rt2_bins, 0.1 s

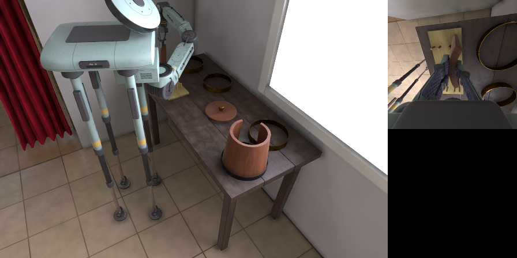R 229 612 217, -10 -3 -99, 94 32 -10, 13. Base. Camera 293 -1200 1103, 7 72 -69, 100 -8 1

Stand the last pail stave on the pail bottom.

0 129 127 142 128 128 127 255 128 128 128
